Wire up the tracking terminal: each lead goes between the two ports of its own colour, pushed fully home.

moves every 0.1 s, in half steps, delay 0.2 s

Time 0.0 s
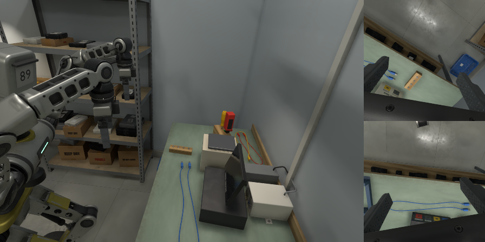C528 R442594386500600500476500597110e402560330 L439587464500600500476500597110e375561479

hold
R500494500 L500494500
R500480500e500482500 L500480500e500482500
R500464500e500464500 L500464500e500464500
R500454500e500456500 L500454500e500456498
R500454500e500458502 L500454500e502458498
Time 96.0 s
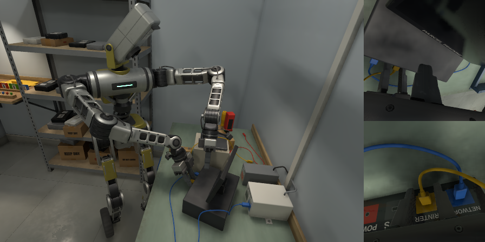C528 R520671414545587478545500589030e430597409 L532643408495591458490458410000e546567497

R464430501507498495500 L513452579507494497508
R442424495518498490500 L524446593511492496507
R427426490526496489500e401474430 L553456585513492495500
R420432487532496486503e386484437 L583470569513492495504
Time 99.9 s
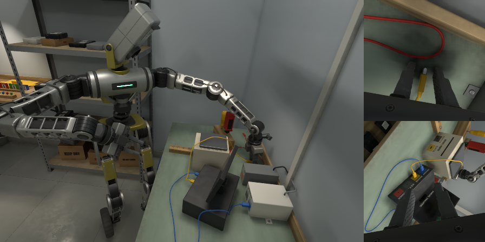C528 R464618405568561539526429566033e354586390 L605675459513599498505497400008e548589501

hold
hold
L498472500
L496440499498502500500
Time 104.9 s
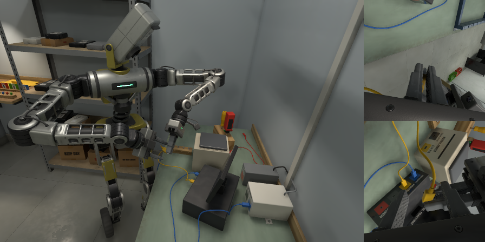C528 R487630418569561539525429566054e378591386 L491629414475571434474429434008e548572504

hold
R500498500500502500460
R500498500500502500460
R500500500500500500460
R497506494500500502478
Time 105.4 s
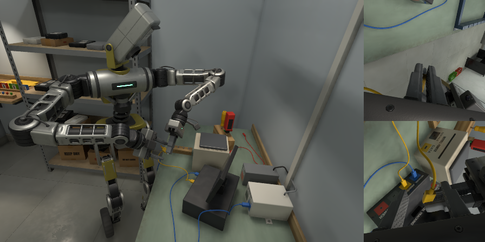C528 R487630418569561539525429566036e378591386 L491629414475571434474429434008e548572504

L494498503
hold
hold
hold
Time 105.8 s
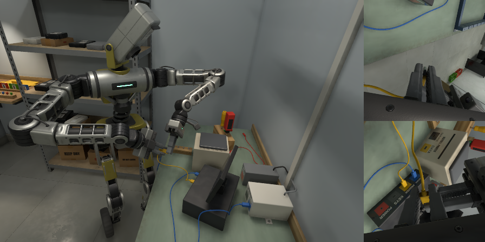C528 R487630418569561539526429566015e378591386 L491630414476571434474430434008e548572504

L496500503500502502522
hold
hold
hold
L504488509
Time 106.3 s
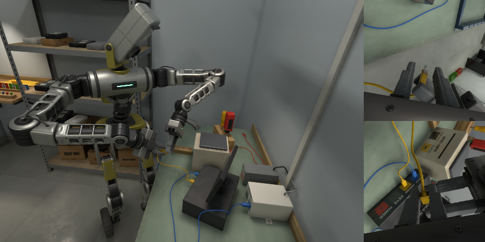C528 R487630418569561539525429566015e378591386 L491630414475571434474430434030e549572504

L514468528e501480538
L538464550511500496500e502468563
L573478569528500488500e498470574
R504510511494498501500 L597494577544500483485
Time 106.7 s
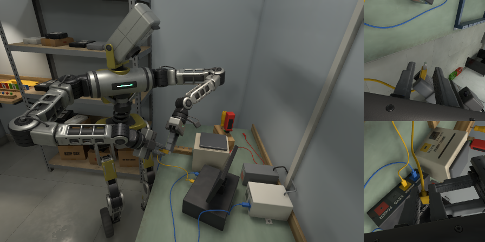C528 R487630418569561539525429566015e378591386 L493625418475572435474430433030e549568512

R514528532483496505500 L604506575551500482500
R523548557469492510500 L608514575555502479483
R531564575460488514500 L610516574557502479500e498486500
R535574585454488515500 L603520569553500479495e498484490
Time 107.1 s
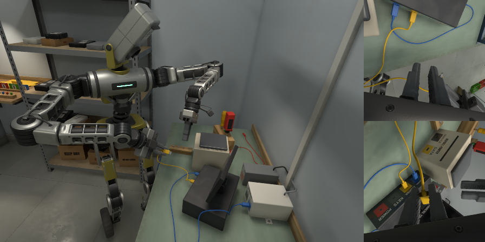C528 R489635423566566535526436572015e385588386 L514624434486591461467459415005e548565522

R536576589450488516500 L591530560546500483500e499490484
R537574586450488514500 L565540542532500488500
R539574586451488512500 L532544520517500493500
R543570575457488508500 L509540506
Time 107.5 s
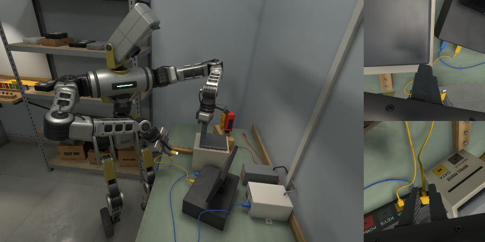C528 R496651442555582515523468592015e413588394 L534630448498600495463495407000e548563520

R546568558466490505500 L502528502
R543558534478494502500 L500520502
R537544513 L500518502
R524526499 L499518504e503516504
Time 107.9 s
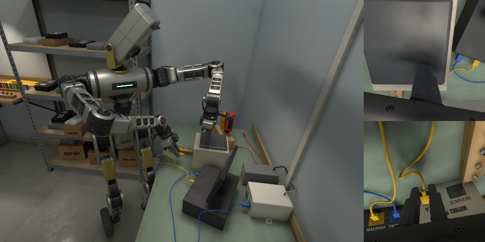C528 R505665455550586495517496598015e431593408 L537637449500600500463500407000e548565518

R512512498 L497526507e503518506
L496530509e502518500
L494532509
L494534509
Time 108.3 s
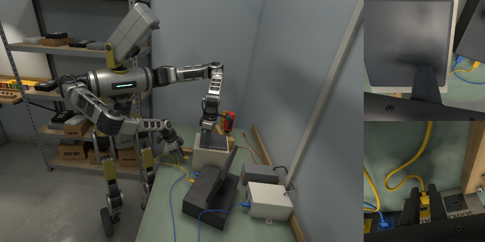C528 R510671456550586492516500599015e435596414 L537638449501600499463499407000e549567519

hold
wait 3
R504500497
hold
hold
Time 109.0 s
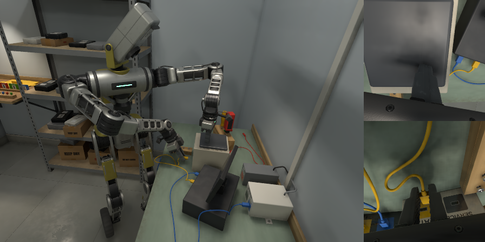C528 R510671456550586492516499599015e435596414 L537638449502600499463500407000e549567519

hold
R508500486498498498500
R513500475497498496500
R517500480
R517500491
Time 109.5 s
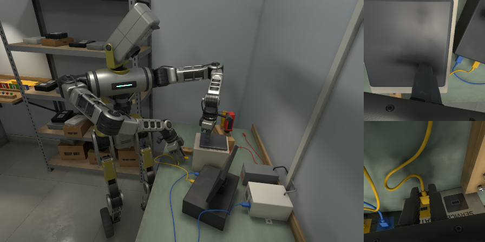C528 R511671455551586492516500599015e435596414 L537638449502600499463499407000e549567519

R514500499
R512502498
R510502498
R511502496
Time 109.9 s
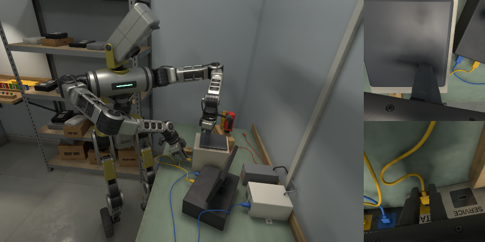C528 R514671453552585492515500599015e436596414 L537638449502600499463500407000e549567519

R513502495
R515502495500500498500
hold
hold
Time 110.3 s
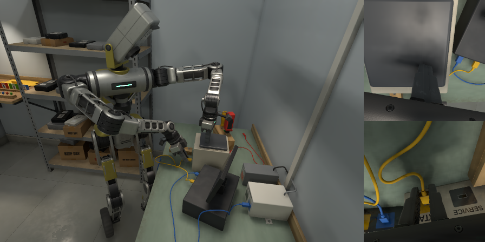C528 R515671453551585492515500599015e436596415 L537638449502600499463500407000e549567519

hold
R515500495
R517500493
R517500493
hold
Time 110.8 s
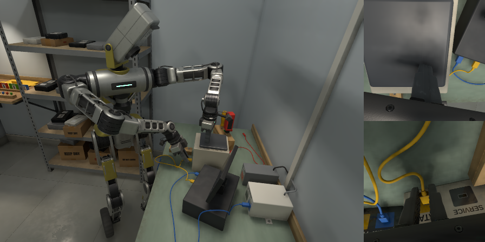C528 R516671452551585492515500599015e436596415 L537638449502600499463500407000e549567519

hold
hold
hold
hold
hold
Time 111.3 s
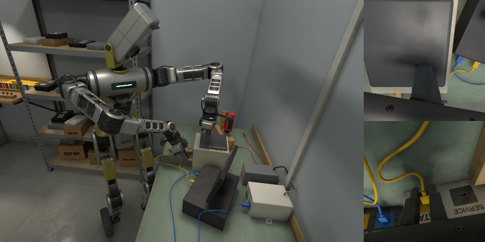C528 R516671452551585492515500599015e436596415 L537638449502600499463499407000e549567519

hold
R504502499
R496502503
R494502503500500500500
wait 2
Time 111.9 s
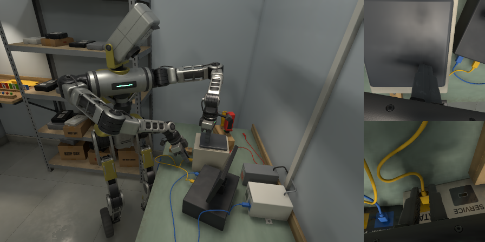C528 R516671452552585491515501599015e436596415 L537638449501600499463499407000e549567519

R498502502500500502515 L495512507
R502502500 L495488507
L498458502
L501434496
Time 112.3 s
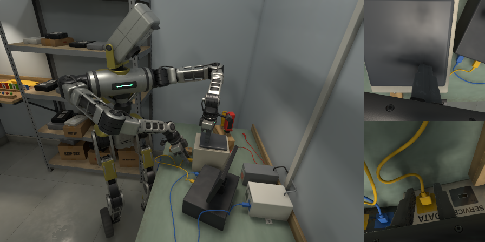C528 R516671452552585492515501599030e436596415 L536637450500600500463501407000e549567520

L503444493
L503462495
L502480498
hold
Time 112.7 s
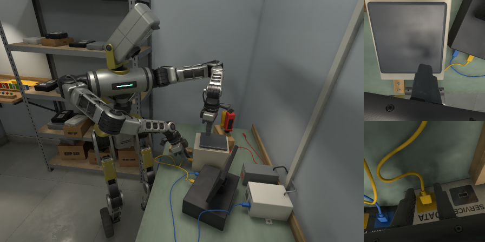C528 R516671452552585492515501599030e436596415 L537625449500600500463500407000e548564520

hold
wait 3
R498502502 L498502500
hold
hold
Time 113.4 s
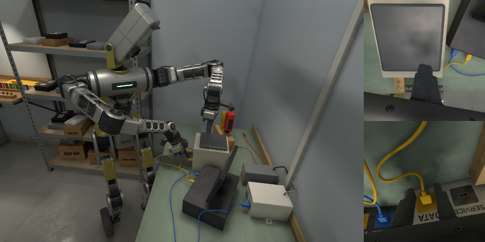C528 R516671452552585492515501599030e436596415 L537624449500600500463500407000e548564520

L500502500
hold
R500500500500500500470 L500506500
L500530500
L500556500e502510491
L500558500e502510491
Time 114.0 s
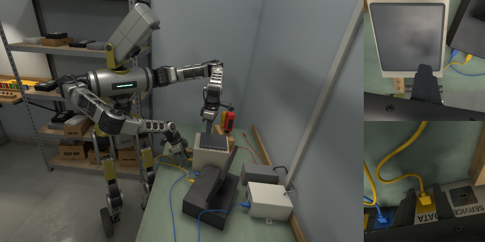C528 R516671452552585491515501599015e436596415 L537626449500600500463500407000e548565520

L500546500e501508494
L500532502e501510496
L500520502
L499516504
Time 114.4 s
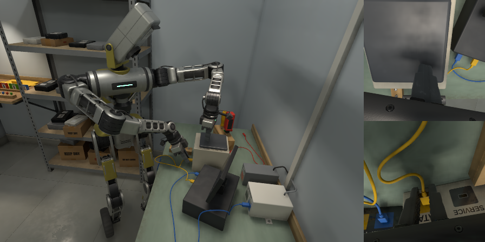C528 R516671452552585491515501599015e436596415 L537637449500600500463500407000e549567519

L497520507
R506500499 L497524507
R509500496 L495526507
R513498495500500498500 L495528507
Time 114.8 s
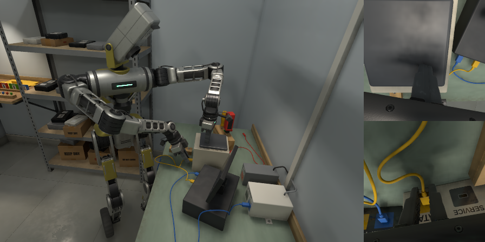C528 R516671452551585491515501599015e436596416 L537638449501600499463499407000e549567519

R515498493499500496500
R517498493
R519498492 L494528509
hold
R519498492
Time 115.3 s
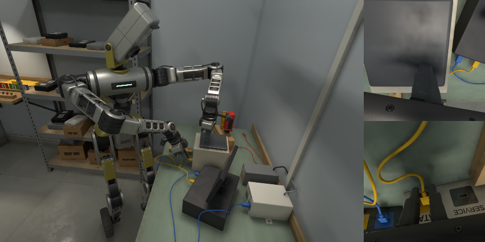C528 R516671452551585492515500599015e437596416 L537638449502600499463500407000e549567519

hold
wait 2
R509500496 L495506507
R502502500500500498515 L495484505
R500502502500500500500 L500456500
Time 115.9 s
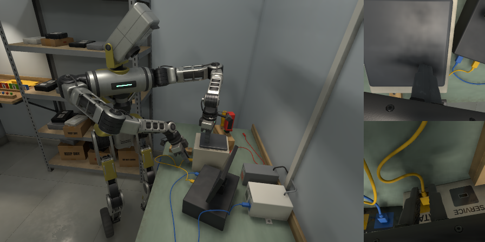C528 R516671452551586492515501599015e437596416 L537638449502600499463499407000e549567519

L501436496
L501446496
L502464498
L502482500
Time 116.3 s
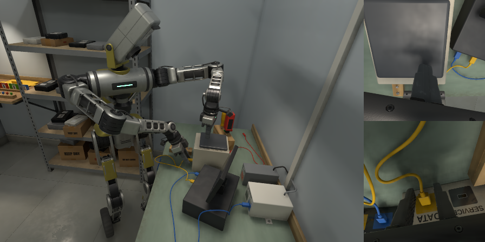C528 R517671453552585492515500599030e437596416 L536628449500600500463500407000e548565520

hold
hold
hold
R490472500 L523496514500506498500
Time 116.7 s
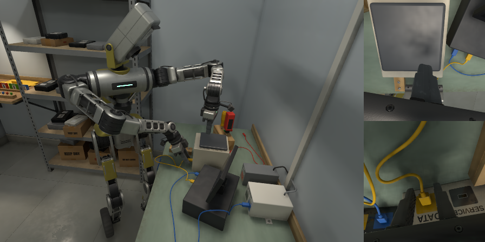C528 R516671453552585492515500599030e436596416 L537625449500600500463500407000e548564520

R479444496504502499500 L550492529502512498510e497502537
R459428476514504499500 L576486544502520498507
R440424453522506498500e423464417 L592482555502526498500
R429426437529508494500 L601482560502526498504
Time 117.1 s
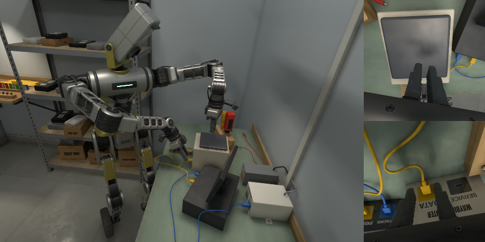C528 R511661451552585495517496599030e432590408 L547623455502600500455501411004e548566527

R423434429533508493503 L602482562501528496505
R423438427536508495500 L600486564501528496500
R425436427536508495500 L599490566501528496500
R424436425533510493500 L596498573501530494500
